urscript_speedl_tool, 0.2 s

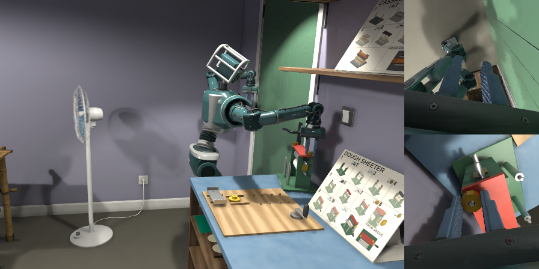R 542 423 1526, 1 100 0, -97 1 25, 25. L 364 312 2432, -1 100 0, 94 1 -34, 27. Base. Camera 630, 1 23 97, 100 -4 0

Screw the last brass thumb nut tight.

speedl(in_tool([0.000, 0.000, 0.000, 0.01, 0.01, 1.24]), a=5) # right
rq_move(227) # right
speedl(in_tool([0.000, 0.000, 0.000, 0.00, 0.00, 0.00]), a=5) # left
rq_move(194) # left
set_base([0.000, 0.000, 0.00])
